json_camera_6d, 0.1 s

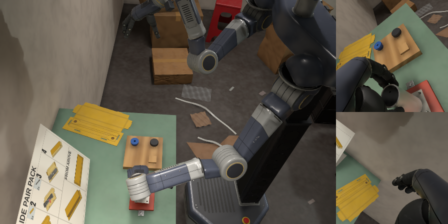R -97 -286 1119, -7 66 75, -100 0 -9, 96, tips 15 -12 123, 21 106 124, 4 106 125, -13 107 122, -28 104 102. L -97 280 1152, -7 66 75, 6 75 -65, 31, tips 15 -24 124, 23 -69 125, 6 -69 125, -10 -43 56, -22 -42 51. Base. Camera 1173, 7 -66 -75
{"right": {"position": [-0.097, -0.286, 1.119], "rotation": [0.059, 0.752, -0.656, -0.996, 0.000, -0.089], "gripper": 0.096, "thumb": [0.015, -0.012, 0.123], "index": [0.021, 0.106, 0.124], "middle": [0.004, 0.106, 0.125], "ring": [-0.013, 0.107, 0.122], "little": [-0.028, 0.104, 0.102]}, "left": {"position": [-0.097, 0.280, 1.152], "rotation": [0.996, 0.003, 0.092, 0.059, 0.754, -0.655], "gripper": 0.031, "thumb": [0.015, -0.024, 0.124], "index": [0.023, -0.069, 0.125], "middle": [0.006, -0.069, 0.125], "ring": [-0.010, -0.043, 0.056], "little": [-0.022, -0.042, 0.051]}, "base": [0.000, 0.000, 0.000]}

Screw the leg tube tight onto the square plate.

{"right": {"position": [-0.098, -0.286, 1.119], "rotation": [0.059, 0.752, -0.657, -0.996, 0.001, -0.089], "gripper": 0.096, "thumb": [0.015, -0.012, 0.123], "index": [0.021, 0.106, 0.124], "middle": [0.004, 0.106, 0.125], "ring": [-0.013, 0.107, 0.122], "little": [-0.028, 0.104, 0.102]}, "left": {"position": [-0.097, 0.281, 1.152], "rotation": [0.996, 0.001, 0.092, 0.059, 0.753, -0.655], "gripper": 0.016, "thumb": [0.015, -0.036, 0.122], "index": [0.022, -0.062, 0.124], "middle": [0.006, -0.063, 0.123], "ring": [-0.011, -0.043, 0.055], "little": [-0.021, -0.041, 0.051]}, "base": [0.000, 0.000, 0.000]}
